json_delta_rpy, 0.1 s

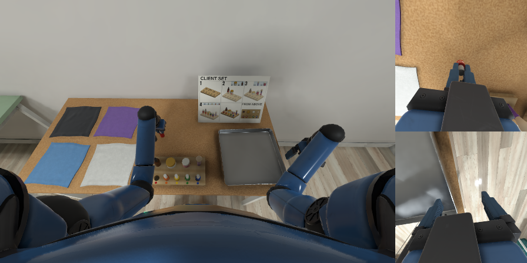R 395 -512 117, 0 0 -100, 0 -100 0, 94. L 559 214 104, 25 -2 -97, -8 -100 0, 15. Base. Head 0 58. Camera 100 0 827, 53 0 -85, 0 -100 0

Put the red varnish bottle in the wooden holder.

{"left": {"position": {"x": -17.5, "y": 10.4, "z": 2.6}, "grip": 0.00}}
